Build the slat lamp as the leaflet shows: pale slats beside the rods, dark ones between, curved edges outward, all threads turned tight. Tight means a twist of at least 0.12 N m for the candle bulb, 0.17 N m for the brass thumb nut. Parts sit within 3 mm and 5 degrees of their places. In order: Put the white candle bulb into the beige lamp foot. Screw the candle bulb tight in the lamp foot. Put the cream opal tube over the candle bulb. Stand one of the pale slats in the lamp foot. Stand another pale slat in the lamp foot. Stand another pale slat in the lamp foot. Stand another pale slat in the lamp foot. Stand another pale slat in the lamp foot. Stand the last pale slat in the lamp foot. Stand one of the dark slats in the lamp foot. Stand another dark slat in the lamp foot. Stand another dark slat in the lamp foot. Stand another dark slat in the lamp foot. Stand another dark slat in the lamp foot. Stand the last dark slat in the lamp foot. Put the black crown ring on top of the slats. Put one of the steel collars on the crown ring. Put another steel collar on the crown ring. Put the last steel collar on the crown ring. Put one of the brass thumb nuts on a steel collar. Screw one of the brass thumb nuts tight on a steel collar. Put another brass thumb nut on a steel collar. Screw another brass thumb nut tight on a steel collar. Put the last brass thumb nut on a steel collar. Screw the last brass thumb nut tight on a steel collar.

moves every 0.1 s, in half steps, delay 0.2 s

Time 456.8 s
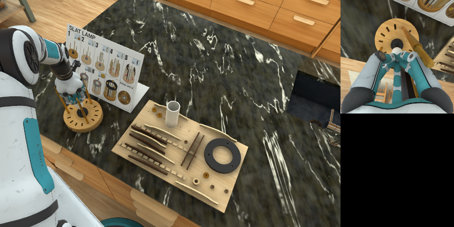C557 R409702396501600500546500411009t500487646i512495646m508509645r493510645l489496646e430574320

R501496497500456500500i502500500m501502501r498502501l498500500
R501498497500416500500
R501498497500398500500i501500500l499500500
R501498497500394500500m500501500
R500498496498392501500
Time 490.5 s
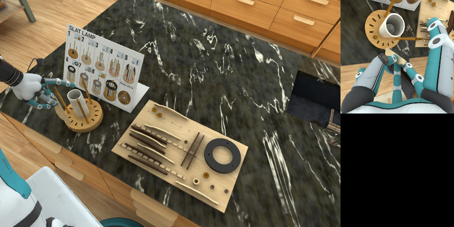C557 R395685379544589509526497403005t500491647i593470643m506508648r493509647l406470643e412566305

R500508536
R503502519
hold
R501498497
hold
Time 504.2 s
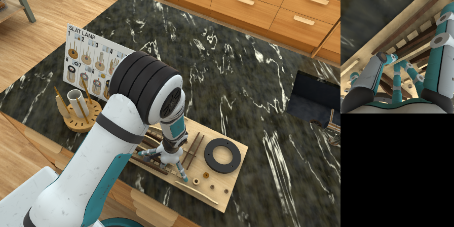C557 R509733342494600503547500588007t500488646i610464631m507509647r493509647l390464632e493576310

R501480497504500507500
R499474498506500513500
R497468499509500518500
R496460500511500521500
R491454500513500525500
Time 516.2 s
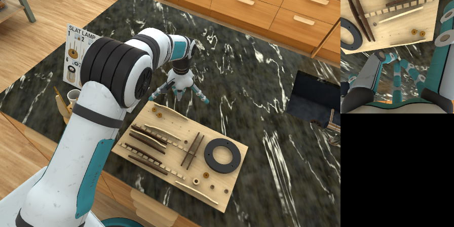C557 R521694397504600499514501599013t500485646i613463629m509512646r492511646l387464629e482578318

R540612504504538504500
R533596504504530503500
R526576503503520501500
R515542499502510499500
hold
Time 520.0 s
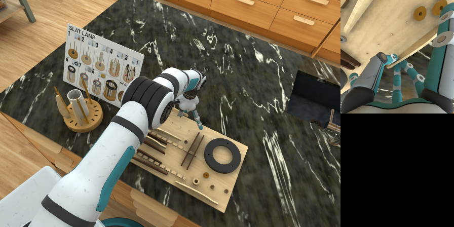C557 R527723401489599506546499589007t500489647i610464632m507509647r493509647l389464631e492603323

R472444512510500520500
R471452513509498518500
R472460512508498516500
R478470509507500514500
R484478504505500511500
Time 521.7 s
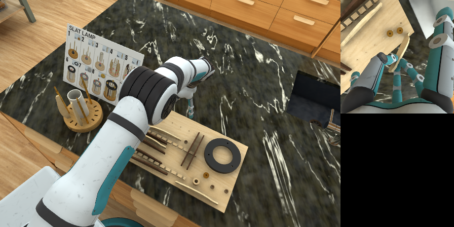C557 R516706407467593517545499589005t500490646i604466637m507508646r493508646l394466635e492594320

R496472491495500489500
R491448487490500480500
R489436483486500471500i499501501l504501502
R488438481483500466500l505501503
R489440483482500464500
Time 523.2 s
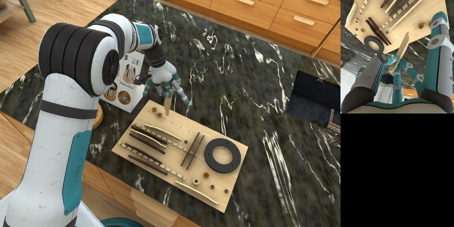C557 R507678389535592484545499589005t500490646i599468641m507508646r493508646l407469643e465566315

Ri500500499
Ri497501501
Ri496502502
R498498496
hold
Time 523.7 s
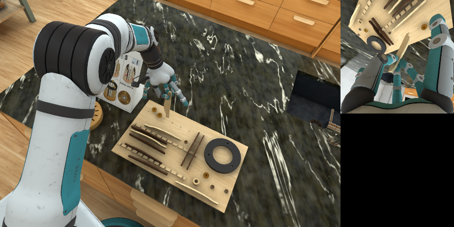C557 R507679389535592484545499589005t500490646i596469641m507508646r493508646l407469643e465566315

R498498496
R500498496
R500498496
hold
B500502500
B498507500
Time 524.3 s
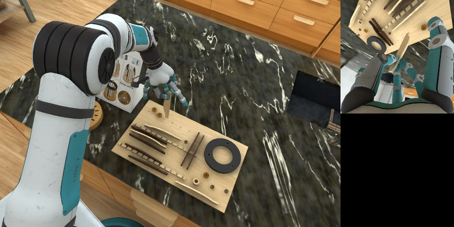C557 R507679389535592484545499589005t500490646i594470642m507508646r493508646l407469643e465566315

B496514500
R496498497499500498500 B494521500
B493528500
R497498499 B491534500
B490540500
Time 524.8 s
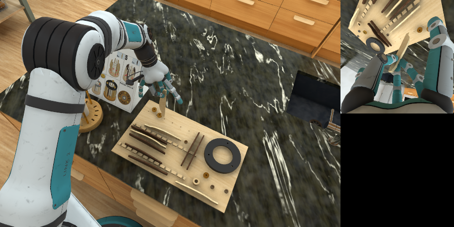C557 R499679392536592483545499589005t500490646i594470642m507508646r493508646l407469643e457566319

B488544500
B487548500
B487550501
B487551501
B487551500
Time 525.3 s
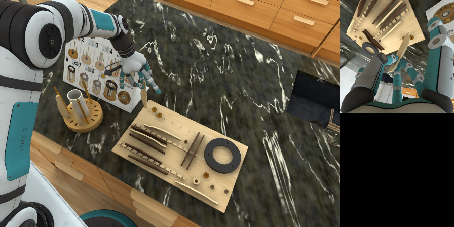C557 R476679404536592483545499589005t500490646i594470642m507508646r493508646l407469643e434566330

B487550500
B487548500
B488545500
B489541500
B491536500
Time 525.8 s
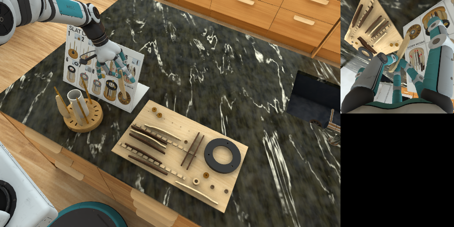C557 R454679415536592483545499589005t500490646i594470642m507508646r493508646l407469643e415566340

B492531500
B494524500
B496516500
B498509501
hold
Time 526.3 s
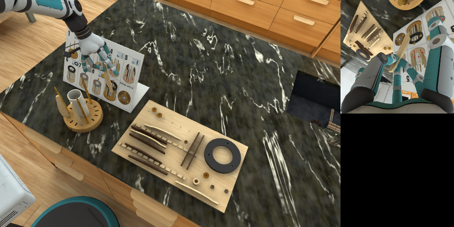C557 R438679423536592483545499589005t500490646i594470642m507508646r493508646l407469643e396566349

hold
hold
hold
hold
hold
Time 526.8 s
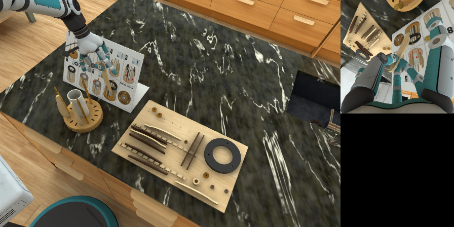C557 R437679423536592483545499589005t500490646i594470642m507508646r493508646l407469643e396566350

hold
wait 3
R503496496
hold
hold
hold
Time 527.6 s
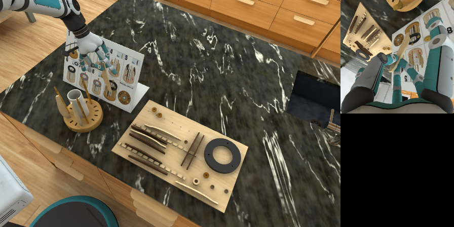C557 R437678424536592483545499590005t500490646i594470642m507508646r493508646l407469643e395566350

R462506499
R421514504499498498500
R394518506499496498500
R382518506497494499500
R378518498497494499500
R379518487500494500500
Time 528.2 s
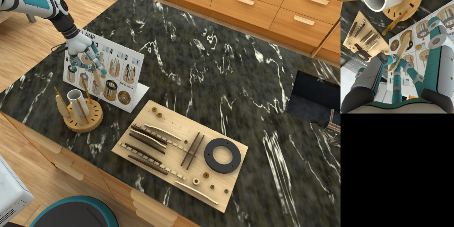C557 R420682425537591483543499590005t500490646i594470642m507508646r493508646l407469643e386567352

R384514464501494502500
R393506444501494502500
R413502429500494500500
R440502425500496500500
R486506437
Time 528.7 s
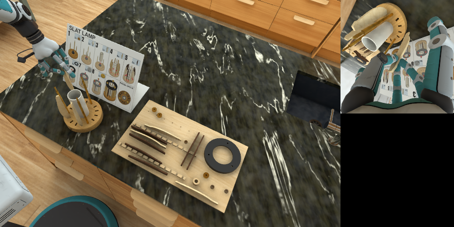C557 R389686418539591485537499593005t500490646i594470642m507508646r493508646l407469643e372562348

R528508453499498503500
R545508469
R538506481
R520502490
R506498495
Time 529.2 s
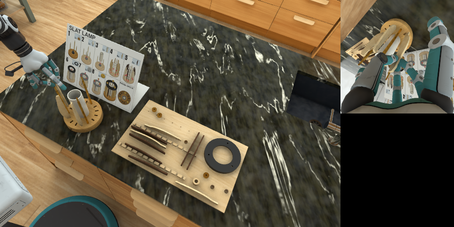C557 R390688405538591486535500594005t500490646i594470642m507508646r493508646l407469643e374557343

hold
R501498497
hold
hold
hold
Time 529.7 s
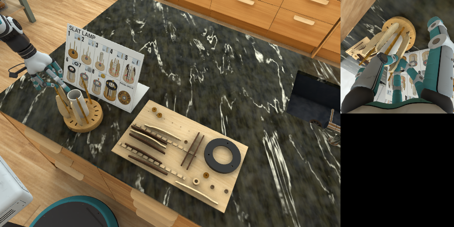C557 R392688404538591486535500594005t500490646i594470642m507508646r493508646l407469643e374557343

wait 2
R501498493
R503498492
hold
R500500496
R500502496
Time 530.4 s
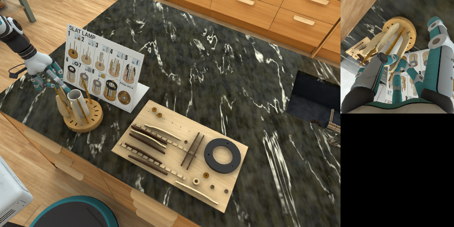C557 R392688404538591486535500594005t500490646i594470642m507508646r493508646l407469643e375557343

R501504497
R501504497t500504498i499500501m495496497
R501506497
R500506496
R500506496
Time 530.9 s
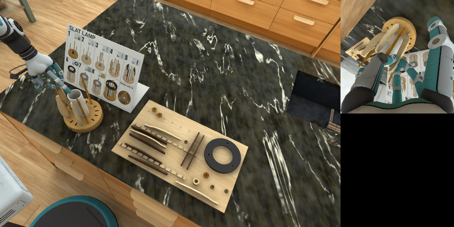C557 R392690404538591486535500594005t500490646i594470643m506508646r493508646l407469643e374558343

Rm497496498
R499500498
hold
Rm496496497
hold
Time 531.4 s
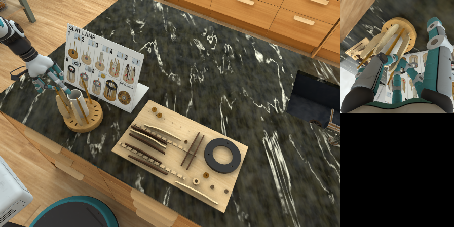C557 R392691404538591486535500594005t500490646i593470643m507508647r493508646l407469643e374558344

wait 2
R503508496
R506518495502502504500
R507522496
R505516497499502503500
R503508496501500502500
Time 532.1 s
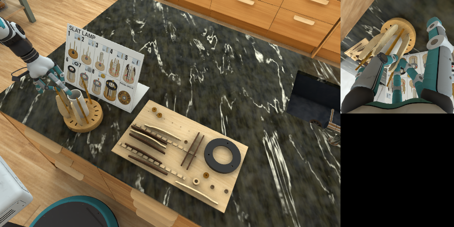C557 R393694403537592486536500593005t500490646i593470643m507508647r493508646l407469643e375560346

Rt500503498m497497498r503497498
R500498496t500501499m499499499r501499499
Rt500499500m500501500r500501500
hold
Rt500499500m501501500r499501500
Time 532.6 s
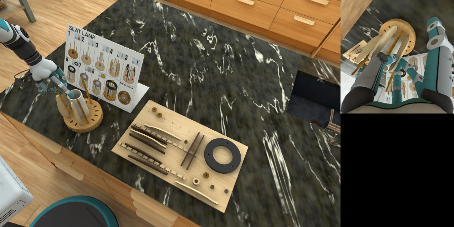C557 R393696403536592486536500593007t500488647i593470643m507509647r493509647l407469643e375560346

Rt500499500r499501500
hold
Ri501500499m500501500l499500499
Ri510497494l490497494
Ri513496492l487496492
Ri514495490r500501500l488496492
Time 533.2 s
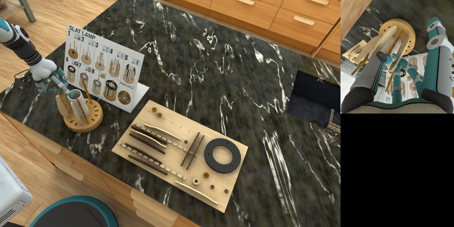C557 R393696403536592486536500593010t500487647i595469642m508510647r492510647l405469642e375560346

R499492498t500498500i510496492m501501500l489497492
R487464502i507497494r500502500l492498493
R478430505500502500500i505498496m501501500l494498495
R493412495501510502500
R521412480501520502500i501500499
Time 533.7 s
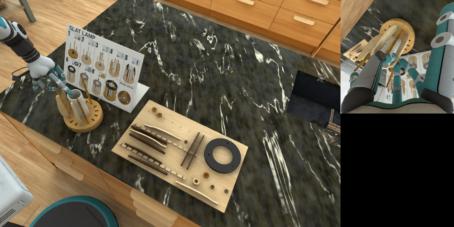C557 R391689404536592486537500593012t500485647i612463630m508511647r492511647l389464631e374557343

R562442458502536504500i502500498
R592476443503550505500
R605494434504560507500
R606498431505566506500i503499497
R606498431506572504500
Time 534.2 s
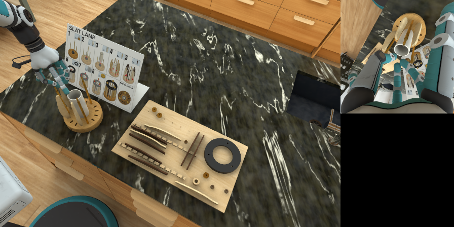C557 R404676395527594478563500578013t500485647i611464631m509511647r492512647l387463629e381549334

R605498429506578504500
R607498428508582503500
R607498428510584502500i502499498
R605498429511586499500
R605498429510588497500
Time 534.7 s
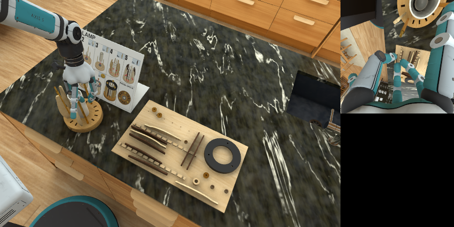C557 R435676375502597474600500509013t500485647i612464630m509511647r492512647l387463629e401546324

R604498430509590496500i500500499
R604498430511590495500
R603498428510588493500
R605498427506586490500i503499497
R603498428504586489500i504499496
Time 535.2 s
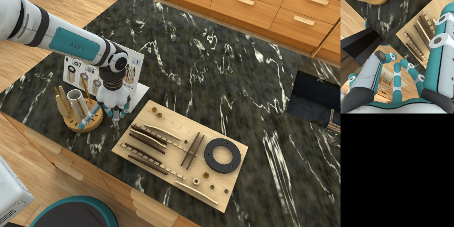C557 R460676358489599487578500438013t500485647i610464632m509511647r492512647l388463629e412546315

R602498431504584489500i504499496
R602498431504580489500
R604498430501576488500i504499496
R604498430499570489500i504499496
R602500431498564492500
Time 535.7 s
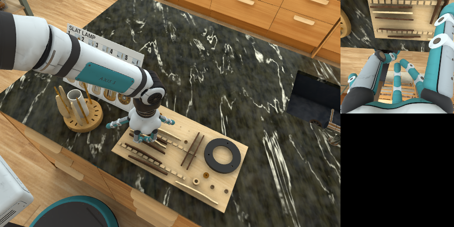C557 R491676338493600500503500400013t500485647i610465632m509511647r492512647l388463629e425549304

R601504434498558492500
R597514435498550492500i503498497
R582546445496532493500
R560582459498516496500i503499497
R532608479i501500499
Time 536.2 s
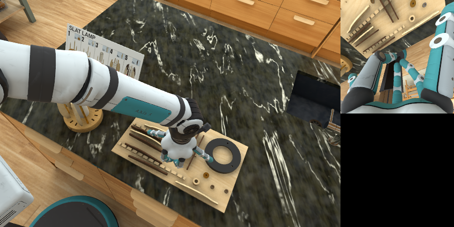C557 R518681321499600500455500411013t500485647i612463630m509511647r492512647l388463629e439558299

R508618494
R496622502
R495618503
R495602503
R496580500499498498500
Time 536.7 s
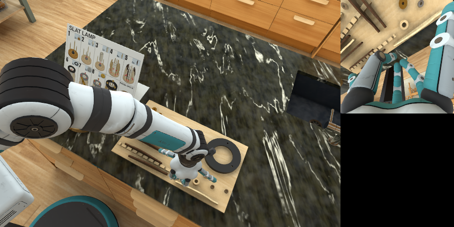C557 R522709318498600500453499412013t500485647i611464631m509511647r492512647l388463629e452573300

R496542500
R496512500
hold
hold
hold
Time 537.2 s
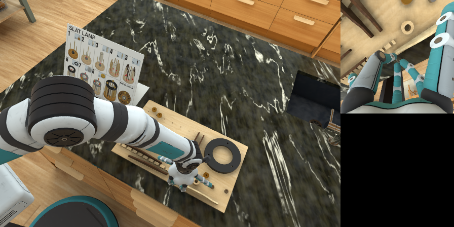C557 R522723318499600500453499411013t500485647i611464631m509511647r492512647l388463629e457583302

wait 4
R496498502
R495498503
hold
hold
hold
R508512494
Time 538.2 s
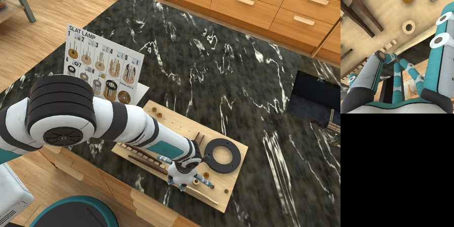C557 R522723318499600500454499411013t500485647i611464631m509511647r492512647l388463629e457583302

R515526490501500497500
R515534490
R510532493
R504528496
R499520498
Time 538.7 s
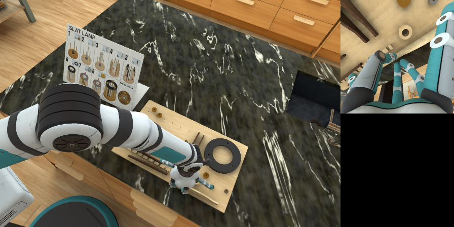C557 R525730317500600500454500411013t500485647i611464631m509511647r492512647l388463629e460590301

R498510501
R497506499
R497502499
hold
Rt500502500m498498500r501498500
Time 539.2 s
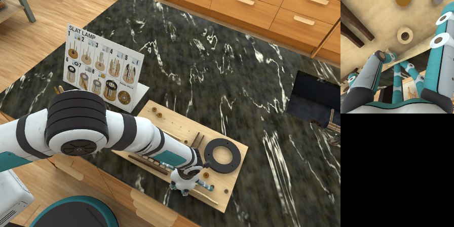C557 R525733316500600500454500411013t500485647i611464631m509511647r492512647l388463629e461592301

Rt500505500m496496500r503496500
Rt500505500m496496500r503496500
Rt500505500m496495500r503495500
Rt500500499m498497500r504494501
Rt500502499i501500499m498497498r502498498
Rl501501501
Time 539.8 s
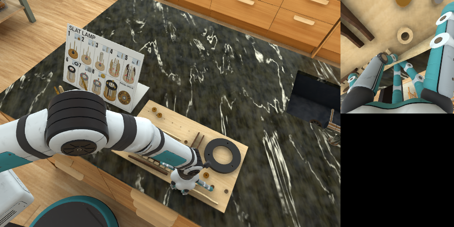C557 R525733316500600500454500411006t500489647i611464631m507509648r493509648l388463629e461592301

R497504499i500500499
hold
R497496499i501499499l502500501
R497490499499500498500i502499498
R499480498497500495500l502500501
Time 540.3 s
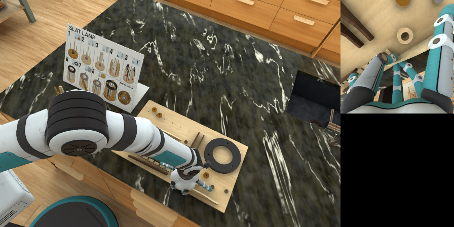C557 R525733316500600500454500411006t500489647i609465633m507508647r493508647l389464631e461592301

R500470500496498491500
R504458498494500487500i499500500
R506448495492500484500
R512442492491500482500
R516440492490500480500
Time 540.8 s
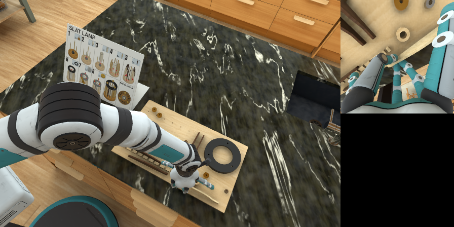C557 R526726316508600496454500411006t500489647i609464632m507508648r493508647l391464632e458584302

R521440489490500480500
R526444485490500480500
R528452484491500482500
R526460485492500484500
R521470487492500488500
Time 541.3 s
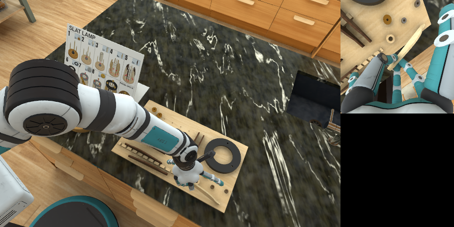C557 R533711313525596487454500411006t500489647i609464632m507508648r493508647l391464632e452574302

R515478490496500491500
hold
R501496497499500498500
hold
hold
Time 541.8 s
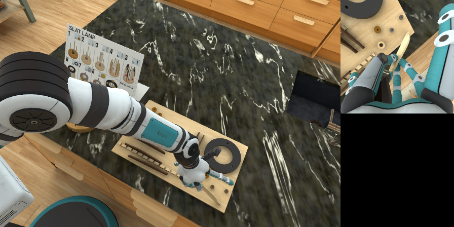C557 R537706310533593484454501411006t500489647i609464632m507508648r493508647l391464632e450572302

Rt500504498m497497498r502498499
Rt500507496i498501502m496495496r504496497l502501502
Ri497501503l504501503
Ri495502504m495495496r504495497l505502504
Ri494502505l506502504
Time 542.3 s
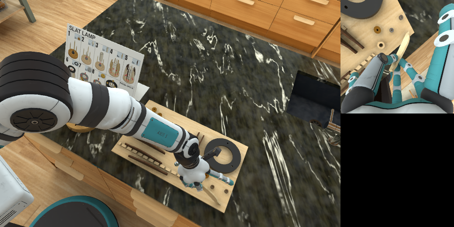C557 R537706310533593483454500411005t500490647i608465633m506508647r493508647l392465633e451572302

Ri494502504l505502504
R497492499i494502504l505502503
R497460499502500504500i494502504m496495497l504502503
R497424499504500512500i494502504l504502503
R493412504509496522500
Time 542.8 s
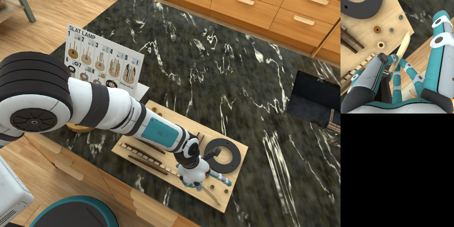C557 R537705310533593483454500411005t500490647i600467639m506508647r493508647l400467638e449570302

R484422513514494533500i496502502l504501503
R473442527518492540500r505496497l505501503
R464462540518490545500
R456480547518488545500
R453492548518488545500
